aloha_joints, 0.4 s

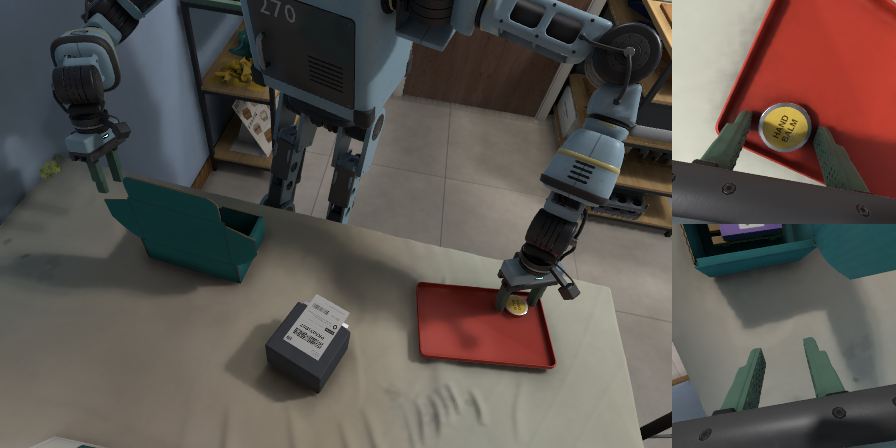R joints 50 41 -49 100 55 -82 -63, 483 -222 132, 20 19 -96, 94 25 25, 40. L joints 84 93 -127 92 79 -31 49, 219 636 28, 10 9 -99, 67 -75 0, 64. Torso joints 507. Base. Camera 866 504 863, -58 -28 -77, -50 86 7
[1.465, 1.627, -2.213, 1.609, 1.377, -0.548, 0.858, 0.58, 0.869, 0.710, -0.850, 1.740, 0.961, -1.427, -1.104, 0.36, 0.507, 0.000, 0.000, 0.000]

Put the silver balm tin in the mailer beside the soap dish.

[1.462, 1.623, -2.216, 1.606, 1.376, -0.542, 0.861, 0.22, 0.868, 0.710, -0.850, 1.740, 0.961, -1.427, -1.104, 0.36, 0.507, 0.000, 0.000, 0.000]
